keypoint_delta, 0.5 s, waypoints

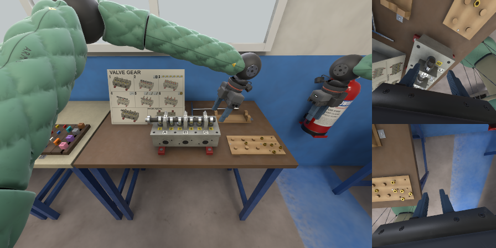R 557 380 507, 0 100 0, 99 0 14, 28. L 138 360 508, -35 94 0, 24 8 -97, 68. Base. Head 0 39. Camera 531, 0 64 77, 100 0 0

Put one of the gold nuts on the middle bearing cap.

R499499499501501500501501500 L551543485538508554540515445 B500500500
